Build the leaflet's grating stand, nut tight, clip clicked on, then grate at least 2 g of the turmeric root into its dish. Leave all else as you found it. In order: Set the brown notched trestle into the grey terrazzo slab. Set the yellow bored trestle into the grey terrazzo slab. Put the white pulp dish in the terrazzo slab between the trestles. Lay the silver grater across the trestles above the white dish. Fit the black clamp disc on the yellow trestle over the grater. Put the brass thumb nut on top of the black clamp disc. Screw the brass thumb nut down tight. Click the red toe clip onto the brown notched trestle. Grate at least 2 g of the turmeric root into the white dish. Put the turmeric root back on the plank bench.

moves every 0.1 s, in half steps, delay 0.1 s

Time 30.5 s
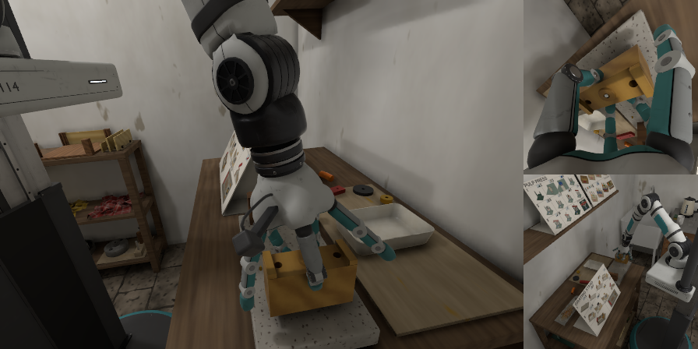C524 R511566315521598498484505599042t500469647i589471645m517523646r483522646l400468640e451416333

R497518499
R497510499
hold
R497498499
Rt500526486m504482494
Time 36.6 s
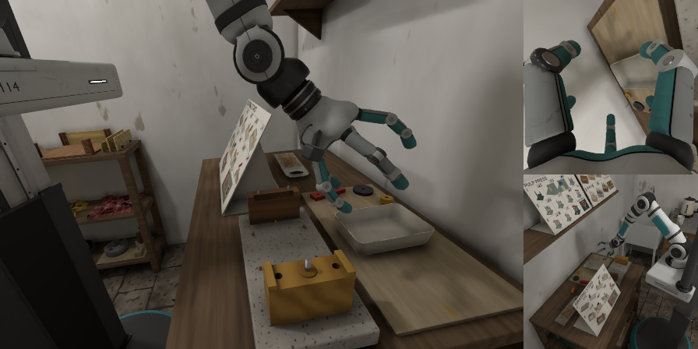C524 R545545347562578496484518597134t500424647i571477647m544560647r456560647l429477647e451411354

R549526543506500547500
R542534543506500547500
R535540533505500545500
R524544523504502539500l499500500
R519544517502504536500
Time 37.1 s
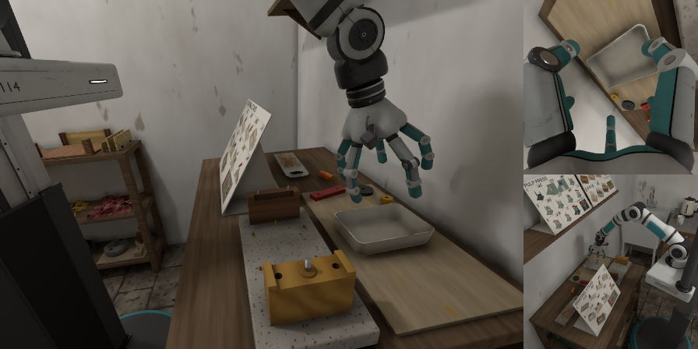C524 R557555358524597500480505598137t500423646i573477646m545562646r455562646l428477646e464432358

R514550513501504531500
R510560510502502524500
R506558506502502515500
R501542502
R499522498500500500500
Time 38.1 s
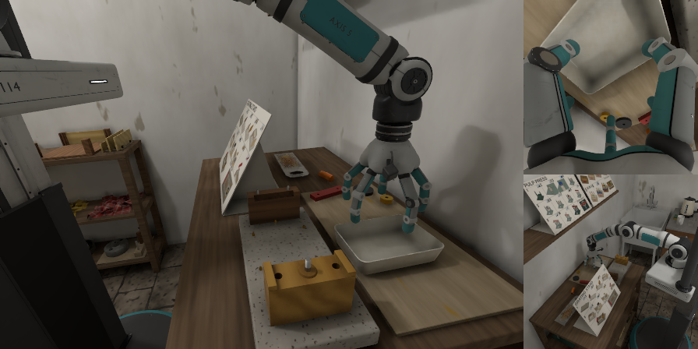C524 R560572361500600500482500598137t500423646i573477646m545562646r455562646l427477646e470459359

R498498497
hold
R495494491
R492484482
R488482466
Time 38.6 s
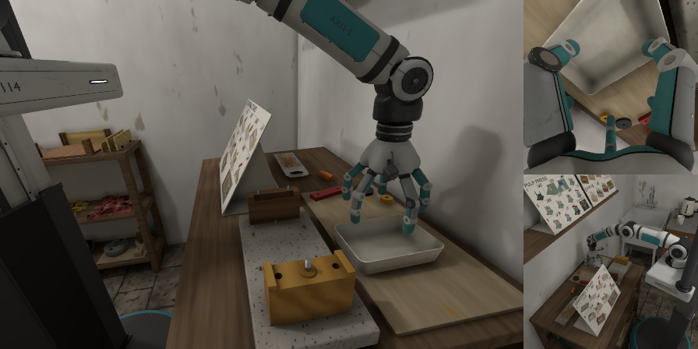C524 R559571359500600500482500598137t500423646i573477646m545562646r455562646l427477646e470457358

R482490448
R481502446
R487508461
R490510478
R494506490
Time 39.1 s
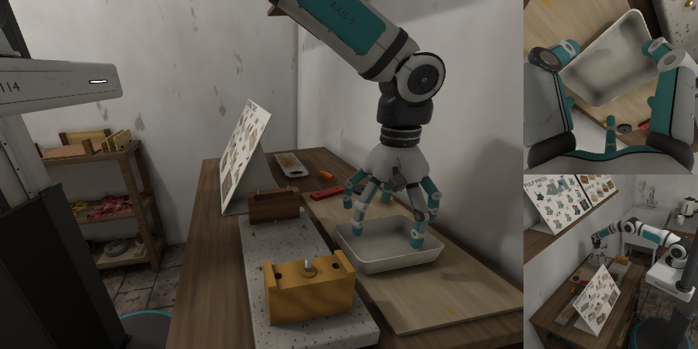C524 R556572349500600500482500598137t500423646i573477646m545562646r455562646l427477646e469454353

hold
hold
R497498499
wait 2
R497510499
R497520499
R497530499
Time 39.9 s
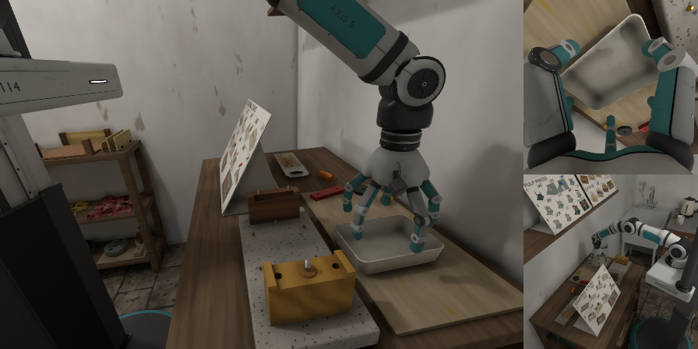C524 R556574349500600500482500598137t500423646i573477646m545562646r455562646l427477646e470456353

R497534499t500502500i498500500m499498500r501498500l502500500
R497532499t500506500i494502500m497495500r503495500l505501500
R499520498500500500500t500509500i491503500m495493500r505493500l509503500
R497510499t500510500i495502500m497496500r503495500l505502500
Ri495502500m497496500r503495500l505502500
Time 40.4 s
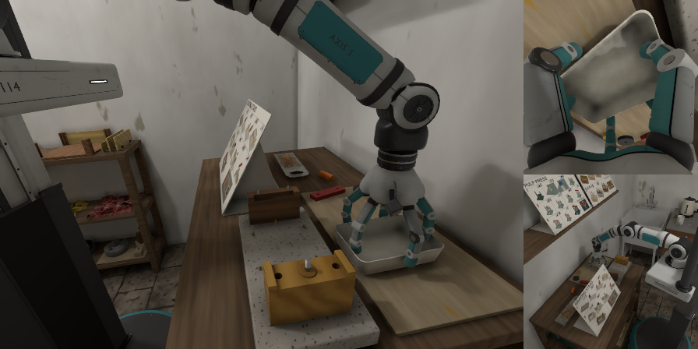C524 R556582349500600500482500598125t500430646i567479646m541557646r459557646l433478646e470463353

Rt500498501i495501501m497496501r503496501l504501501
Rt500504502i486504501m491487501r509487501l514504501
Rt500513501i478507499m486479499r515480499l522507499
Rt500518500i478507498m487480499r514480499l523507498
Rt500516500i487504498m492485499r509484499l513505498
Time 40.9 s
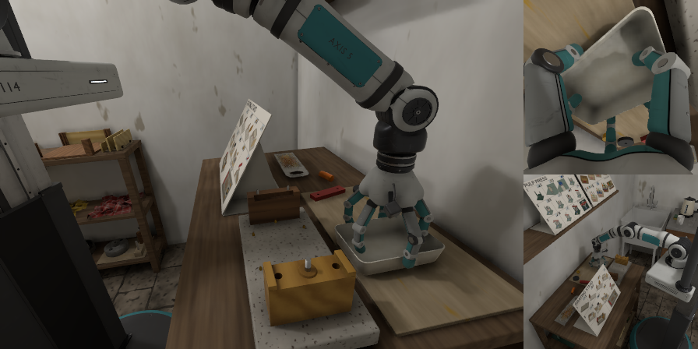C524 R556582349500600500482500598115t500428647i549484647m535551647r465552647l450484647e470463353

Rt500512501i501500501m498491500r501490500l498500501
Rt500508501i511497502m502495500r497494500l489497502
Rt500506501i514496502m505498500r494496500l486495502
R499494498t500503501i513496501m505500500r495499500l487495501
R499484498t500502501i510496500m505500500r496500500l490496500
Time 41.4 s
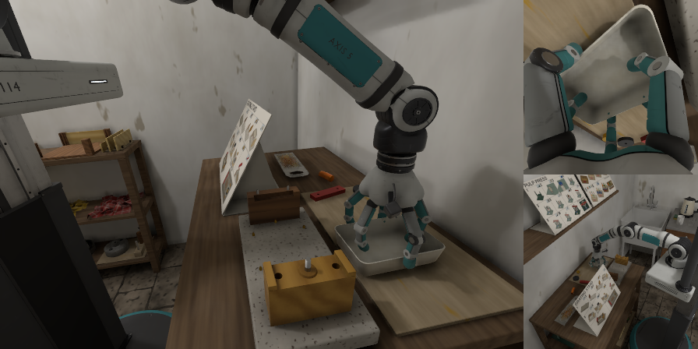C524 R556582349500600500482500598118t500427647i552483648m537552647r463552647l447483648e470463353

R497468499500504500500t500502500i508497499m503500499r497501499l492498499
R492448498500514500500t500505500i503499499r499499499l497499499
R485432497500526500500t500508500i496501499m498495500r502495500l504501499
R471424498502546499500t500512501i489504500m494489501r506489501l511504500
R455424498503562501500t500510501l510503500
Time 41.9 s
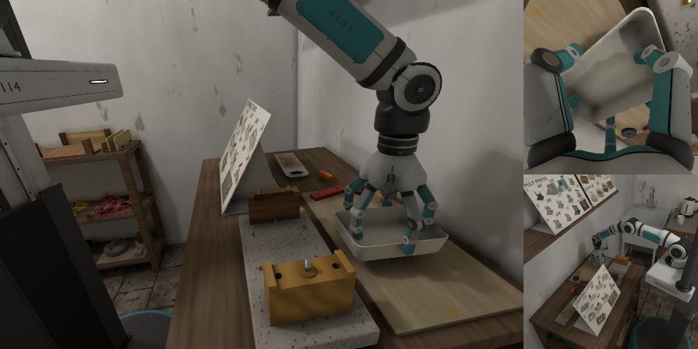C524 R554570349500600500497500600121t500428647i558481647m540554647r460554647l441481647e468447353

R441430496501570502500t500513500i490503499m492487499r507486499l510503499
R431438495499572503500t500511500i497501499m495491499r504490499l503501499
R424448495501572502500t500509500i502499499m497493499r502493499l498499499
R421456494501570502500t500509501i506498501m499495500r502495500l494498501
R416466494501570502500t500507501i506498501m498495500r502496500l494498501
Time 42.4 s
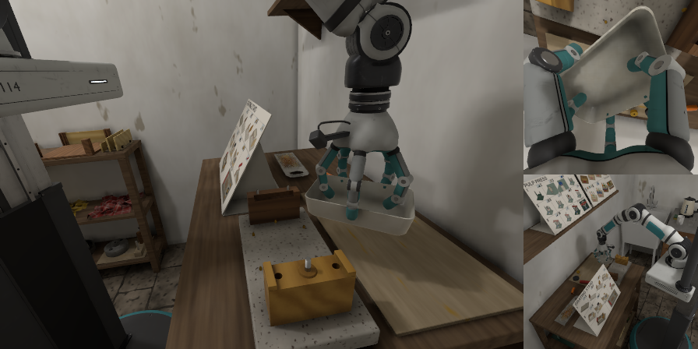C524 R537554348501600500559500580119t500428646i550484646m539553647r461552646l449483646e458421352

R414474493501572502500i505498500m498496500l495499500
R412482494501570502500t500506501i504499500r502496500
R415490495501566502500m498496500l497499500
R425504496501554502500m498496500r502496500
R440516495499536503500
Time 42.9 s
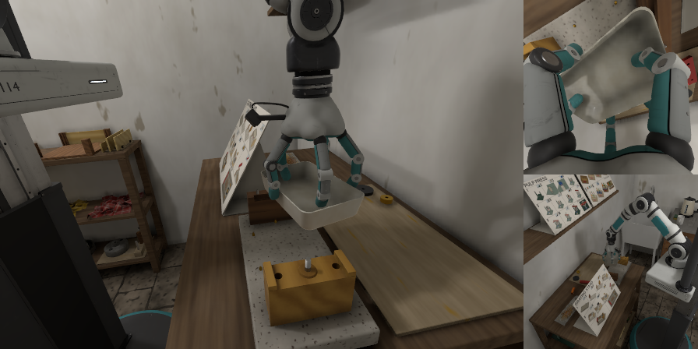C524 R514549347501600500596499529120t500428646i557482647m539553647r461553646l443482647e448407352

R464522497499518503500t500505500i501499500r502497500
R486520499m498497500l499500500
R495514498
Ri501500500
hold
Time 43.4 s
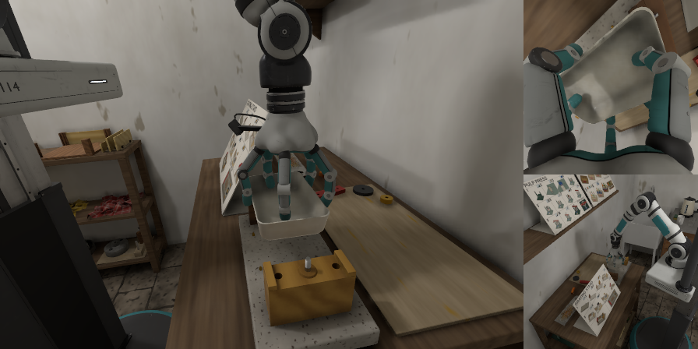C524 R507554347499600500599501517120t500428646i557481647m539554646r461554646l442481647e449408351

hold
R500500500499500498500
R501504502497500495500
R501520502
R498536501
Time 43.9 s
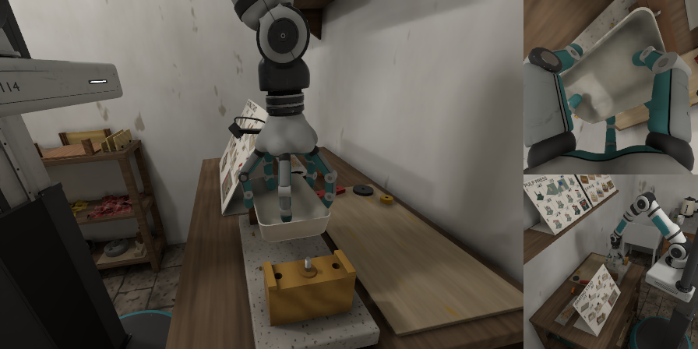C524 R508557347502600498599499517120t500428646i558481647m538554646r461554646l442481647e450409352

R499544498
R498544497
R498544497
R497544499
R497542499
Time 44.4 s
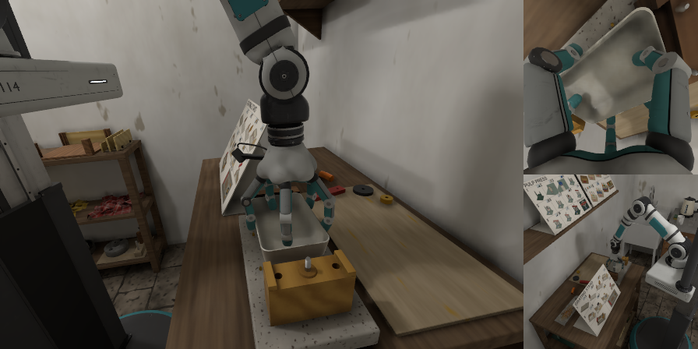C524 R508570347501600498599499517120t500428646i558481647m538554646r461554646l442481647e456418351

R497536499
R499522498
R497510499
hold
hold
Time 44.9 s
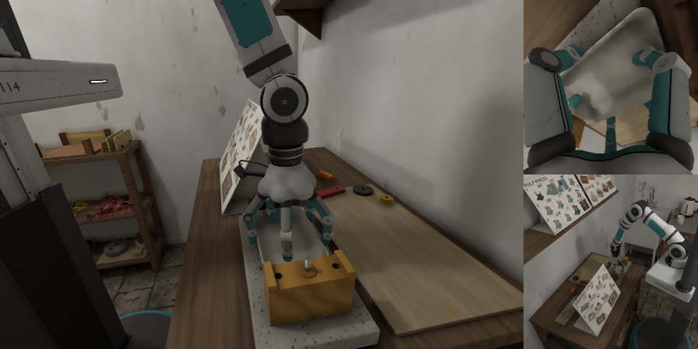C524 R508575347502600498599499517120t500428646i558481647m538554646r461554646l442481647e459423351

hold
Rt500502500m499498500r501498500
Rt500501500m500499500r500499500
Rt500499500m500501500r500501500
Ri501500500m501501500r499501500l499500500
Rt500499500i502499500m501501500r499501500l498499500
Rt500499500i503499500m501501500r499501500l497499500
Rt500495500i506498500m503504500r497504500l494498500
Rt500495500i512496500m505506500r495506500l489496500
Rt500497500i511496500m505505500l489496500
Rt500500501
Rt500502500r499501500
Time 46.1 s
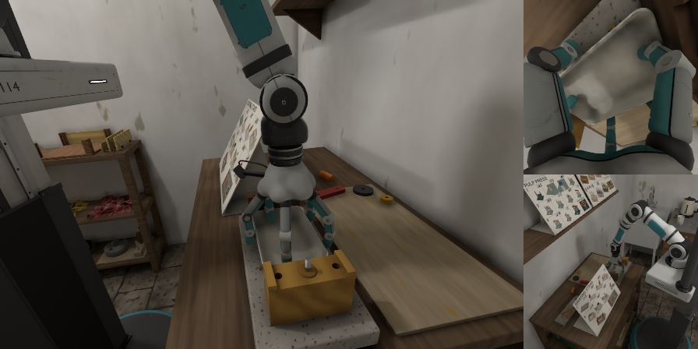C524 R508575347502600498599499517135t500422646i570477647m544561647r456561646l430477647e459423351

Rt500502500
Rt500501500
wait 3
R499486498
R499470498
R497452499
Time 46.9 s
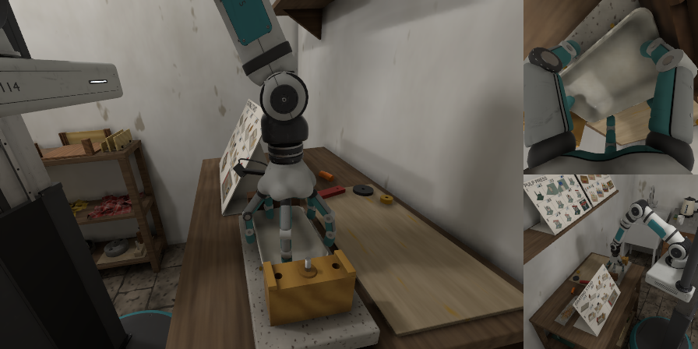C524 R508573347502600498599499517135t500424646i571476647m544561647r456561646l428477647e458420351

R497440499
R499434498
R497438499
R499452498
R499468498
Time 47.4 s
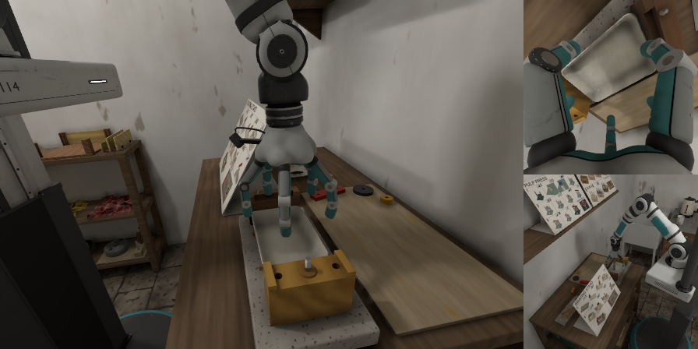C524 R508557347502600498599498517135t500424646i571476647m544561647r456561646l428476647e450410352

R499484498
hold
hold
R497498499i501500500
Rt500498501i507498499m501502501r499501501l493498499
Rt500493501i518494496m504506501r496505501l479493495
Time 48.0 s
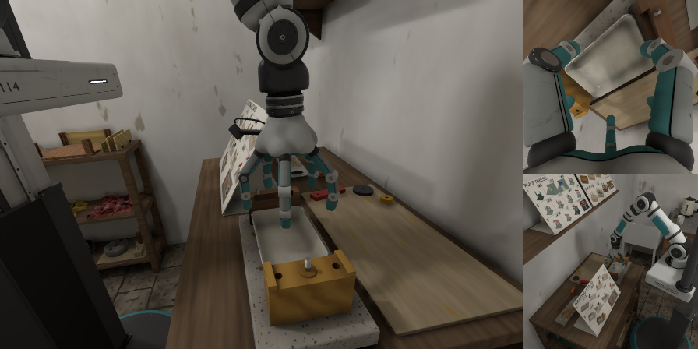C524 R508555347502600498599499517136t500424647i573476647m545562647r455562647l427476647e449408352

Rt500489500i531490489m506509500r493509500l473491491
Rt500492500i531490486m507509499r493509499l469490485
Rt500493499i522493488l477493486
Rr498503500
Ri506498495l494498495
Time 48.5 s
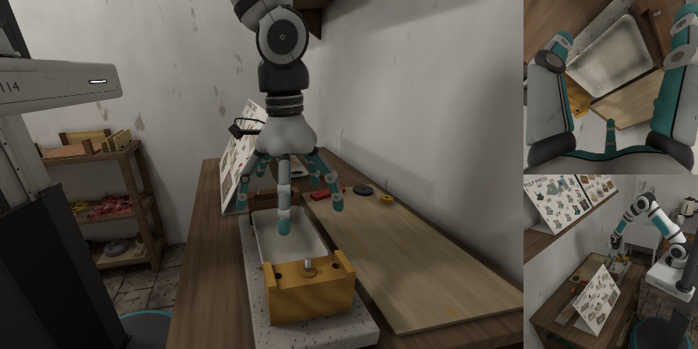C524 R508555347502600498599499517158t500411647i610464632m553573646r447573646l390464631e449408352

hold
R497496499t500502500m498498500r502498500
R499484503t500506500m496495500r504495500
R499470510501498497500t500509500m494493500r505493500
R499452519500498491500t500510500m494492500r506492500
R499436528500500484500t500510500m494491500r506491500
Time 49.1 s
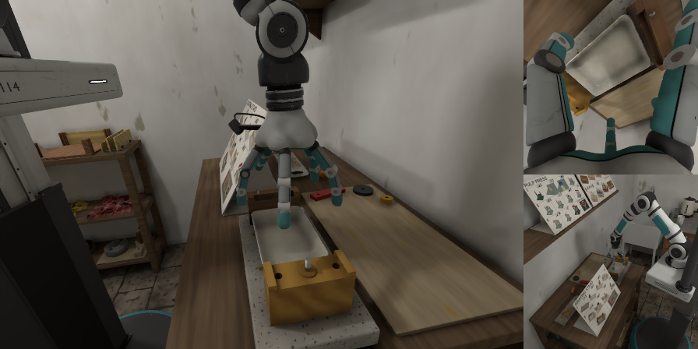C524 R508551349503600499598497518148t500418647i612463630m548567646r452567647l388463629e445404354

R501420538501502477500t500508500m494491500r506491500
R500410546502502471500t500506500m494491500r506491500
R500408550504502470500t500505500m497496500r506492500
R501410552504500470500t500506500m497496500r503496500
R503414555507498471500t500507500m497496500r502497500
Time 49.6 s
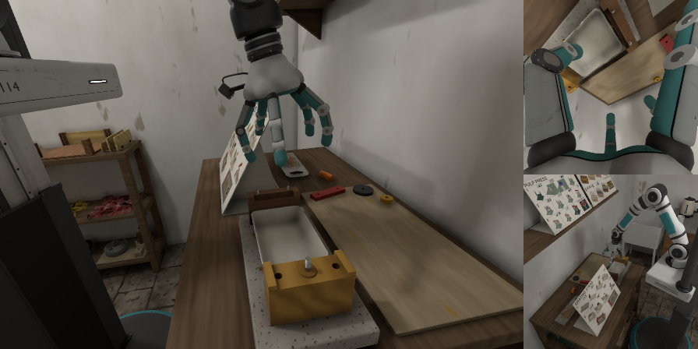C524 R510529361527596500595473516121t500430647i612463629m540556646r461554647l388463629e425388359

R504416560508498470500t500498500r502498500
R504420564509498472500t500504501i498501502m494492501r506492500l503501503
R503426567510496474500t500499500i500500499m499499500r501499500l499500500
R503440563510494476500t500504500
R503454555508494482500
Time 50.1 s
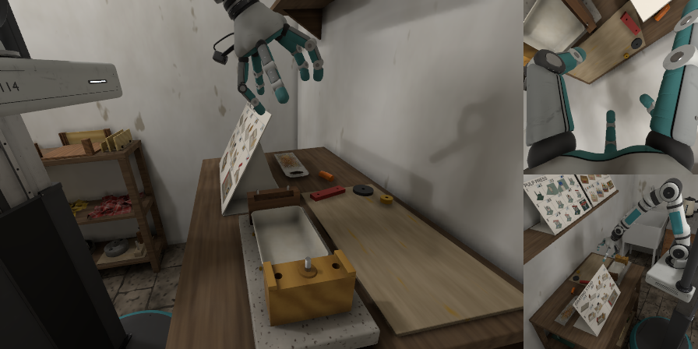C524 R512507378551585508584448515109t500434647i611464631m536550647r464549647l388464630e408381362

R504472544506494490500i502500499
R501486531i500500501
R500494516502496499500i500500501
R498496505500498500500
hold
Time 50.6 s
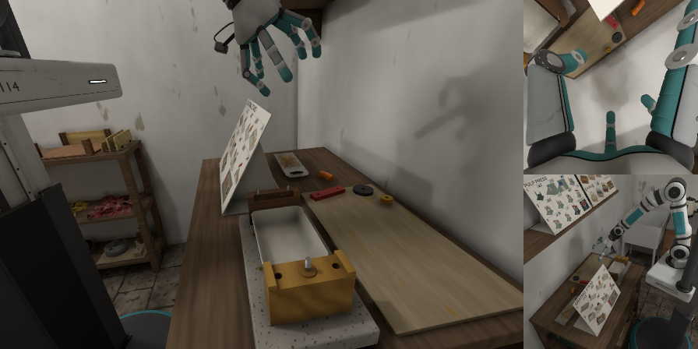C524 R513502387556582513580442517111t500436647i613463629m537551646r463551647l387463629e406380363

Ri501500499
B500501500
B500509500
Ri502499498 B501523500
B501535500
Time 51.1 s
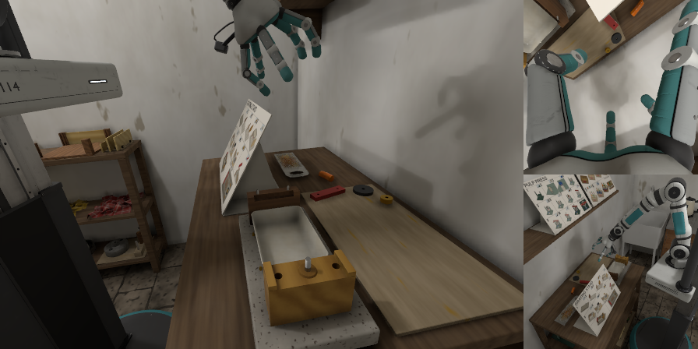C524 R513502389556582513580442517111t500436647i611464631m537551646r463551647l387463629e406380367

B501540500
Ri500500499 B501537500
B501526500
B501511500
Ri504499497
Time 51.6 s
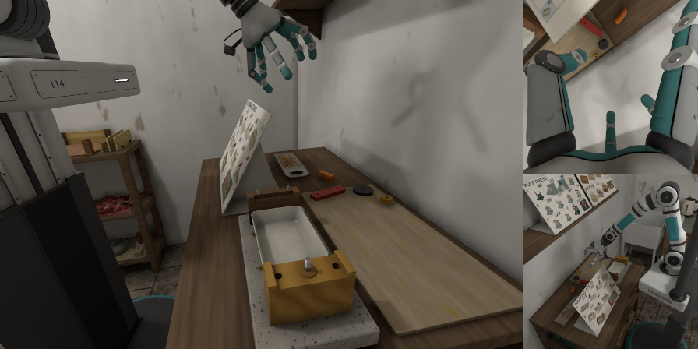C524 R515502409556582512580443517111t500436647i610464632m537551646r463551647l387463629e408380383

Ri504499496
hold
Ri501500499
hold
hold
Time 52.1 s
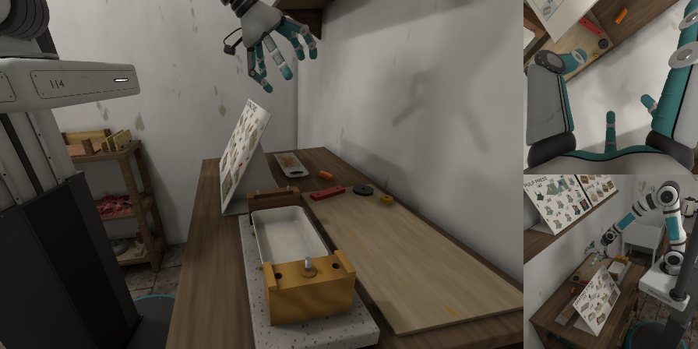C524 R515502407556582513580442517111t500436647i613464629m537551646r463551647l387463629e408380383

hold
R497500499
R499508507500498500500
R505516520500496500500
R510524538502494503500
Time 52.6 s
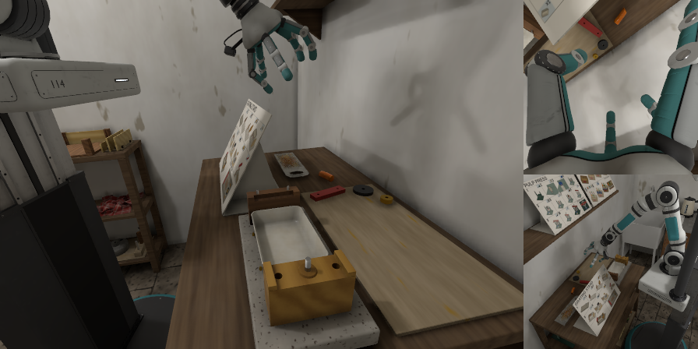C524 R515504409556582513580443518111t500436647i613464629m537551646r463551647l387463629e410381384

R516530553501494506500
R526532570501494511500
R531534584502494515500
R535532591503496517500
R535528591501498518500
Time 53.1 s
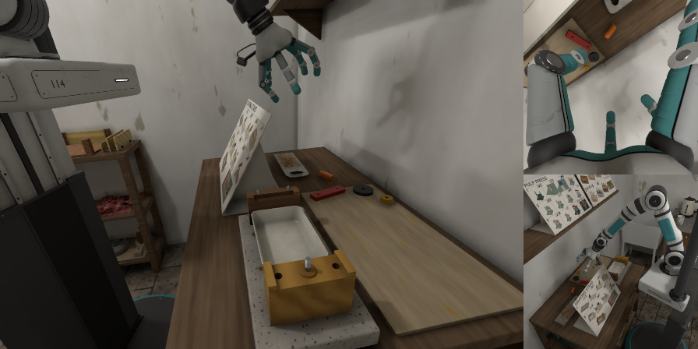C524 R522513427547587516584451521111t500436647i613464629m537551646r463551647l387463629e425389393

R532528590501498518500
R530530591501498518500
R526534591498500517500
R519538592498500517500
R510546588498500517500
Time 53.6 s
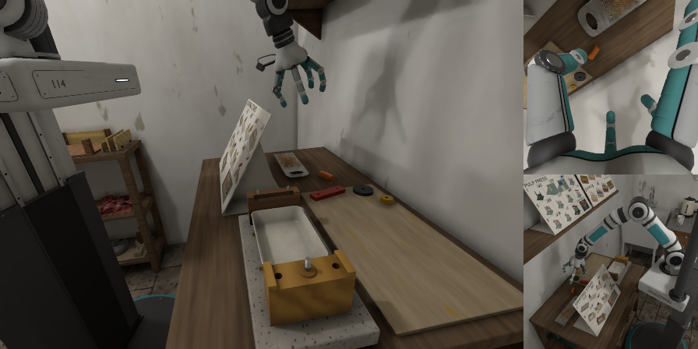C524 R531522453531594515591466522111t500436647i613464629m537551646r463551647l387463629e440403407

R501552584497500515500
R492562576497500515500
R482572567495502516500
R478580556494504515500
R477586545494504515500
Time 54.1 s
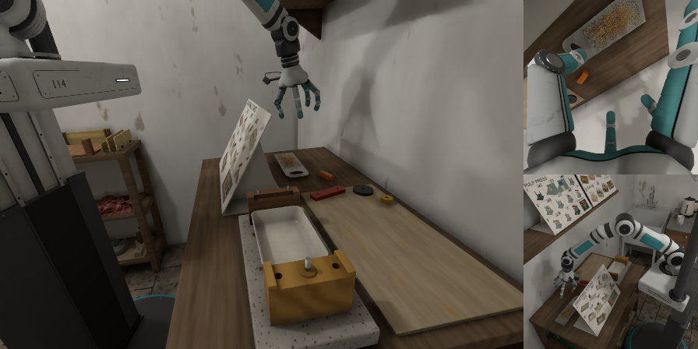C524 R529540474516598510596483522111t500436647i613464629m537551646r463551647l387463629e449424421

R477592533494506515500
R481596524493508513500
R485596518493510513500
R488594511492508511500
R493584504495506507500
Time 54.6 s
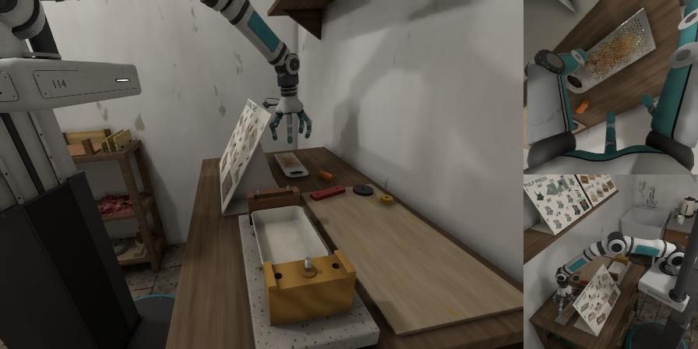C524 R524566482503600502599497515111t500436647i613464629m537551646r463551647l387463629e454450429

R496570500497504504500
R497548499
R497528499
R497512499
R496504497
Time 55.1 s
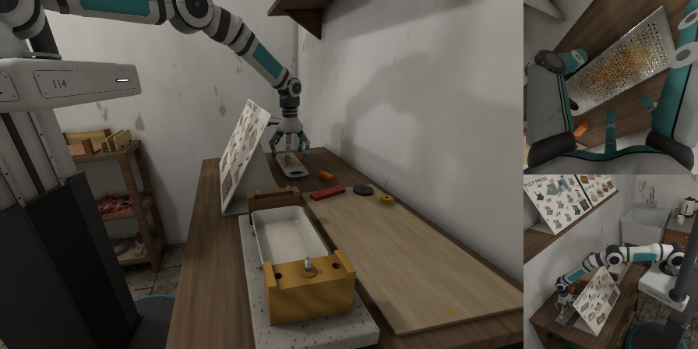C524 R524581482500600500599500513111t500436647i613464629m537551646r463551647l387463629e455463430

hold
hold
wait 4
R498496497
hold
hold
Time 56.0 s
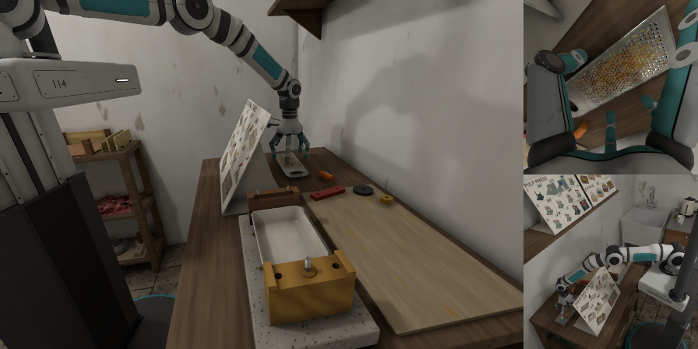C524 R524581482500600500599500513111t500436647i613464629m537551646r463551647l387463629e455463430

hold
R498512497
R498528497500498500500t500501500m499498500r501499500
R498534497t500505500m497495500r503496500
R499528498t500508500m495493500r505493500
R498514497t500511500m497496500r506491500
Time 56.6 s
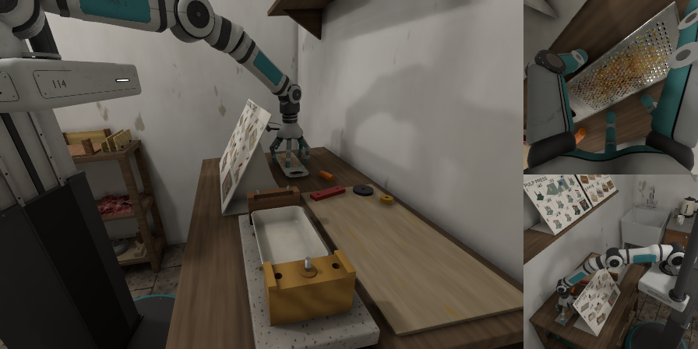C524 R524588482500600500599500514106t500438647i613464629m536549646r464549647l387463629e455471430

Rt500504500m497496500r503496500
Rt500499500m501501500r500499500
R497498499t500511498i498500502m494491499r506492499l502501502
Rt500525494i494502505m487482496r512483496l505501504
Rt500534490m482476493r517476493l506502505
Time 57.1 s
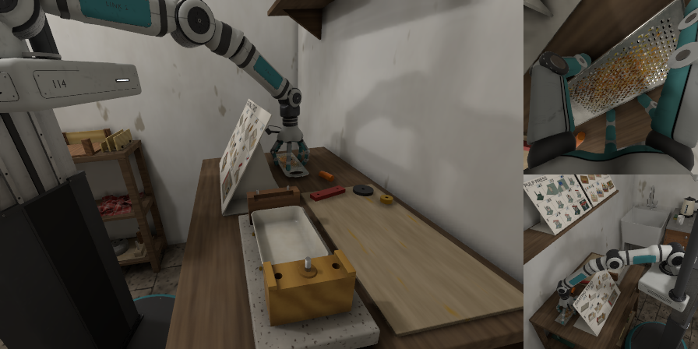C524 R524589482500600500599500514095t500444647i612464630m532545646r468545647l388464630e455471430

Rt500531491i494502505m486478494r515477493l506502505
Rt500530492i494502505m489478495r512476494l506502505
Rt500525494i494502505m496481497r506479496l506502505
Rt500522496i494502504m498483498r503481497l506502504
Rt500519496i494502504m500484498r501483497l506502504
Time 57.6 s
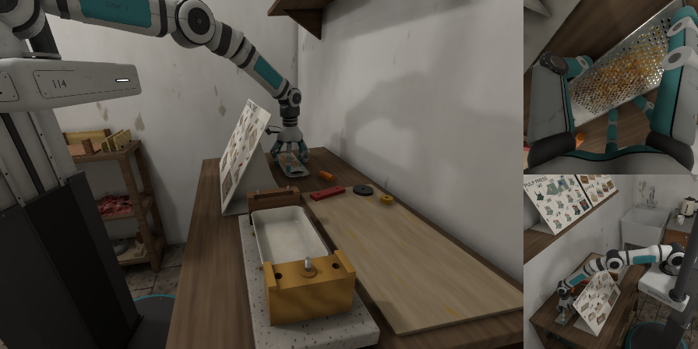C524 R524589482500600500599500514089t500445646i603467638m527544646r473544646l397466637e455471430

Rt500518497i493502504m501485498r500483498l506502504
R498494497t500517497i493502504m502486498r499484498l507502504
R499484498r498484498
R503468498t500518497i493502504l507502504
R520450498t500520497m502485499r499483498l507502504
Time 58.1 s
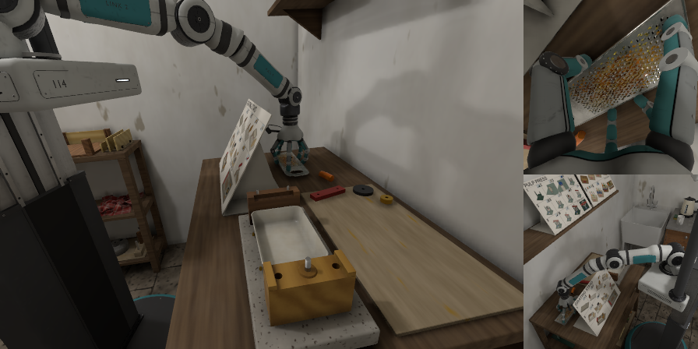C524 R524586482500600500599500514090t500444647i598468641m528543646r471543646l401468640e455469430

R535436497
R545426486t500521496m503484498r498483497
R549418473500498500500
R545416454500496500500t500521496m504485498r497483497l506503504
R539420439500494500500
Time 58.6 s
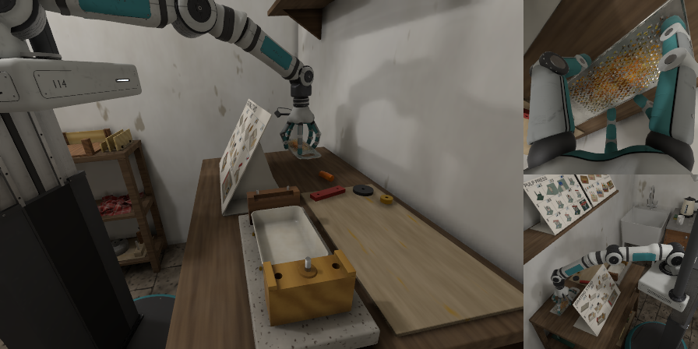C524 R537567477500600500599500515089t500443647i597468641m528542646r471542646l402467640e458462425

R531426428500494500500m505486498r496484497
R525434417500496500500
R518442410499496498500m506486498r495484497
R512448406499496498500
R505454403m506485498
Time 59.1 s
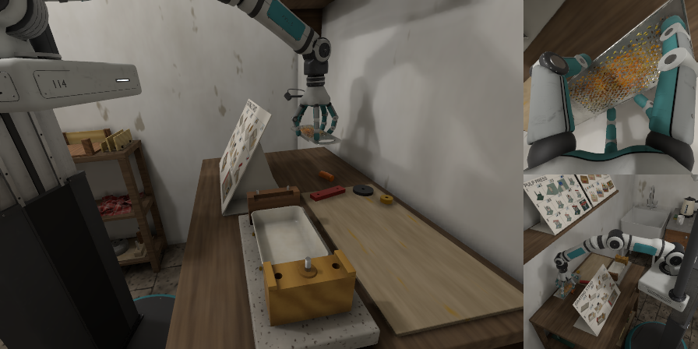C524 R544550455501600500598499520090t500443647i597468641m529542646r471542646l402468641e461441414

R501458399500498500500m506484497r496483497
R497464396t500522495r496482497
R494470396498498501500t500523495
R490474396498498501500m504483497
R488476397t500524495r496481497
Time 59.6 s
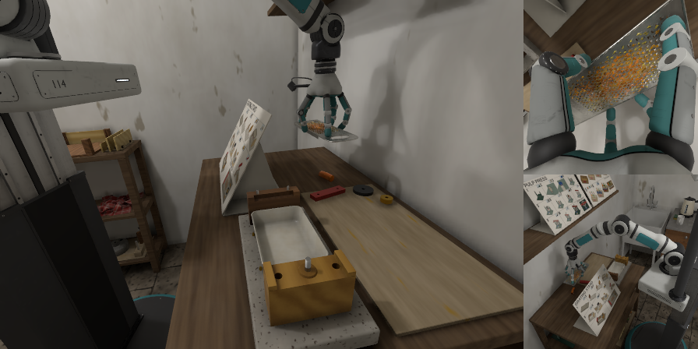C524 R543542427501600500598499522091t500443647i597468641m530541646r470542646l402468641e459425400

R484480394
R480486394498498501500
R478488395
R476492396
R474496396
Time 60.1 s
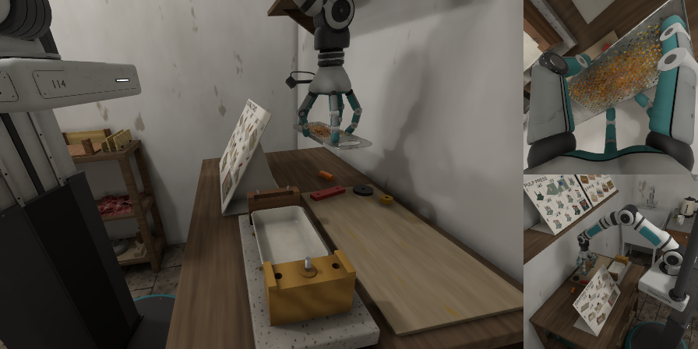C524 R539539399500600500597500523090t500443647i597468641m530541646r470542647l402468641e456416387

R469498396500502500500
R466502398
R462506400
R459510402
R455516404498502501500
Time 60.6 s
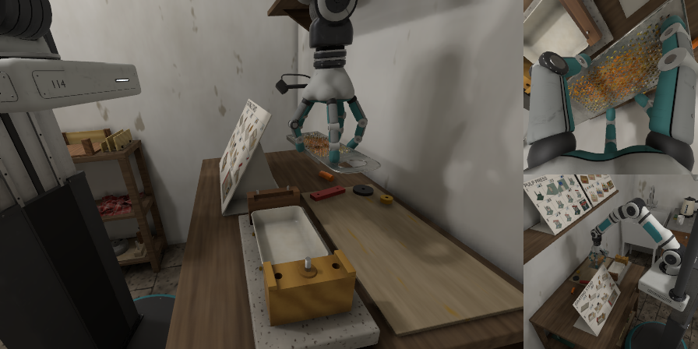C524 R530540371500600501597500523090t500443647i597468641m530541646r470542647l402468641e453410374

R450520406
R446526411
R441534419499502498500
R438540429499504498500
R440540446498506501500
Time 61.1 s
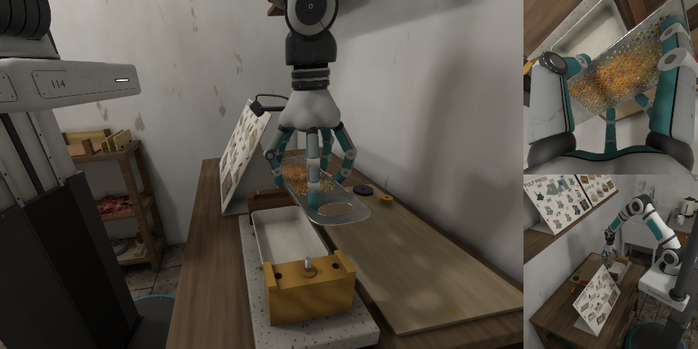C524 R515549348501600500598499520090t500443647i597468641m530541646r470542647l402468641e450408362

R450536464498506501500
R467530482
R482522492500504500500
R492512498
R497504499
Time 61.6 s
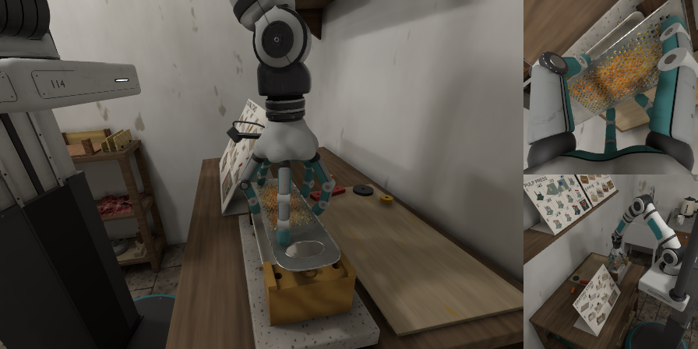C524 R507557343500600500599500517090t500443647i597468641m530541646r470542647l402468641e451410358

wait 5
R498498501
hold
hold
hold
R501498497502498499500
R503498496
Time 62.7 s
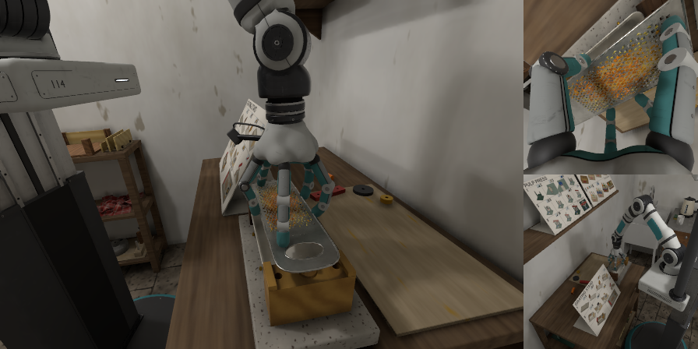C524 R507557344500600500599500517090t500443647i597468641m530541646r470542647l402468641e451411358

R503498494503498498500
R502500495
R500498496502500499500
hold
hold
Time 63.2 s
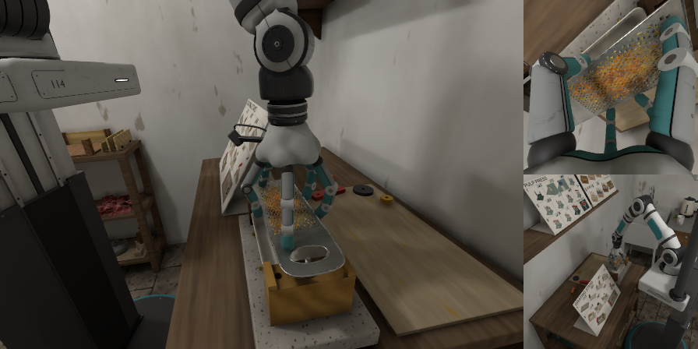C524 R508557343501600502598498518090t500443647i597468641m530541646r470542647l402468641e451411357

hold
R497500499
R496504500
R496512500
R498516501
R500518500
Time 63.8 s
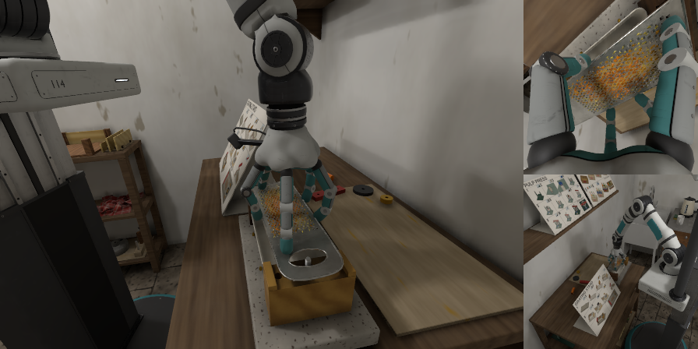C524 R508560343501600502598498518090t500443647i597468641m530541646r470542647l402468641e452413357

R499518498
R497518499
R497516499
R497514499
R497512499496502497500
